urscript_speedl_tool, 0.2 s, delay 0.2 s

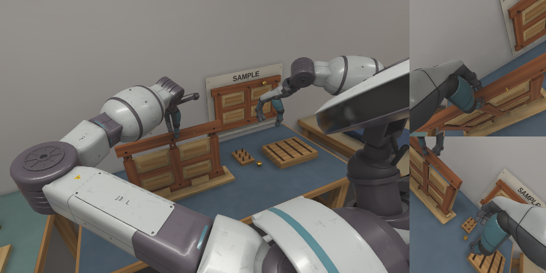R 246 476 928, 1 100 0, -64 0 77, 62, tips 22 17 153, 34 99 155, 9 99 155. L -172 481 889, 0 100 0, 39 0 -92, 16, tips 22 -36 153, 34 -72 155, 9 -73 155. Base. Camera 1610, -4 50 87, 100 9 0

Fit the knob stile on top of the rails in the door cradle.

speedl(in_tool([0.000, 0.000, 0.000, 0.00, 0.00, 0.00]), a=5) # right
rq_move(122) # right
set_thumb([0.000, 0.000, 0.000]) # right
set_index([0.000, 0.000, 0.000]) # right
set_middle([0.000, 0.000, 0.000]) # right
speedl(in_tool([0.003, -0.002, 0.031, 0.00, 0.00, 0.00]), a=5) # left
rq_move(252) # left
set_thumb([0.000, 0.000, 0.000]) # left
set_index([0.000, 0.000, 0.000]) # left
set_middle([0.000, 0.000, 0.000]) # left
set_base([0.000, 0.000, 0.00])
